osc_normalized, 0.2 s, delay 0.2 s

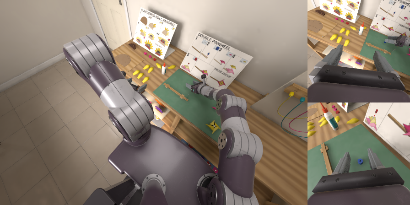R 624 160 56, 41 73 -55, 87 -49 1, 54. L 289 391 222, 86 12 -50, 16 -99 4, 94. Base. Camera -6 41 794, 38 29 -88, 61 -79 0

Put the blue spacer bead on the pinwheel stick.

[0.000, -0.004, -0.003, 0.000, 0.000, 0.000, -0.06, 0.000, 0.000, 0.000, 0.000, 0.000, 0.000, -1.00, 0.000, 0.000, 0.000]
